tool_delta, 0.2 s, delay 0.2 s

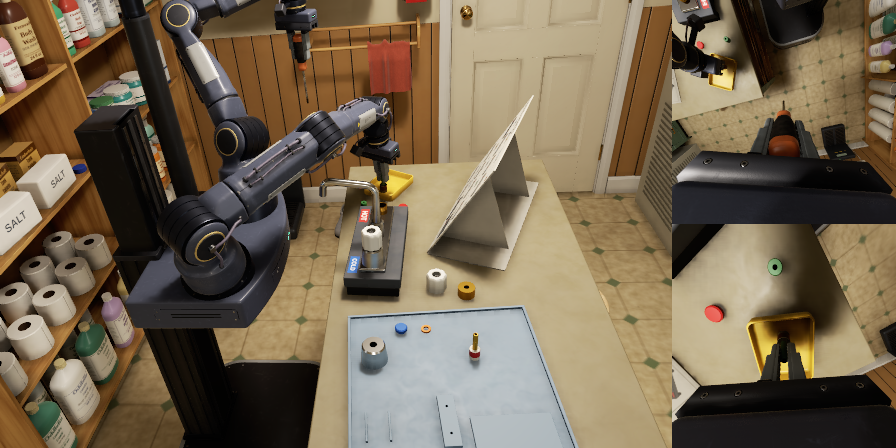R 57 813 1403, 8 99 10, -79 0 62, 9. L -148 486 1567, 0 100 -1, -90 1 43, 29. Base. Camera 867, -6 57 82, 100 10 0

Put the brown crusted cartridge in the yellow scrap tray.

R500500501500500500521 L500500500500500500471 B500500500
